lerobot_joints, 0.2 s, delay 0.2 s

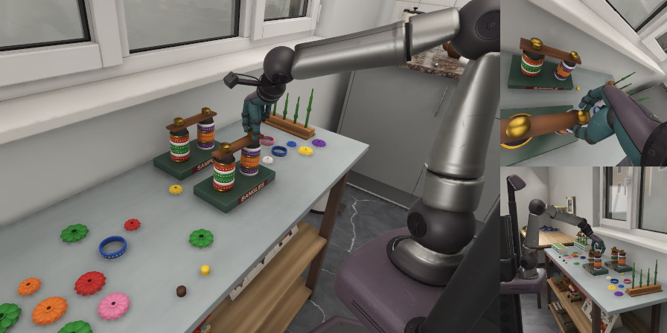R joints 20 14 52 101 -48 52 70, 522 143 158, -1 -1 -100, 96 -28 -1, 36, tips 15 22 124, 23 72 125, 6 73 125, -10 40 66, -21 39 59. Torso joints 468. Base. Camera -120 596 536, 69 -49 -53, -54 -84 8
{"j1.pos": 19.8, "j2.pos": 14.0, "j3.pos": 51.7, "j4.pos": 101.1, "j5.pos": -48.2, "j6.pos": 52.1, "j7.pos": 69.6, "grip.pos": 37, "thumb_x.pos": 15.0, "thumb_y.pos": 21.5, "thumb_z.pos": 124.3, "index_x.pos": 23.3, "index_y.pos": 72.2, "index_z.pos": 125.3, "middle_x.pos": 6.2, "middle_y.pos": 72.6, "middle_z.pos": 124.8, "ring_x.pos": -10.0, "ring_y.pos": 40.3, "ring_z.pos": 66.1, "little_x.pos": -21.5, "little_y.pos": 39.4, "little_z.pos": 59.2, "t1.pos": 467.9, "forward.pos": 0.0, "left.pos": 0.0, "turn_left.pos": 0.0}

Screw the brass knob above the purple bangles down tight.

{"j1.pos": 51.5, "j2.pos": 24.3, "j3.pos": 78.3, "j4.pos": 102.2, "j5.pos": -26.7, "j6.pos": 37.0, "j7.pos": 3.0, "grip.pos": 38, "thumb_x.pos": 15.1, "thumb_y.pos": 21.6, "thumb_z.pos": 124.3, "index_x.pos": 23.3, "index_y.pos": 72.2, "index_z.pos": 125.3, "middle_x.pos": 6.2, "middle_y.pos": 72.6, "middle_z.pos": 124.8, "ring_x.pos": -10.1, "ring_y.pos": 40.3, "ring_z.pos": 65.6, "little_x.pos": -21.4, "little_y.pos": 39.4, "little_z.pos": 59.5, "t1.pos": 467.2, "forward.pos": 0.0, "left.pos": 0.1, "turn_left.pos": 0.0}
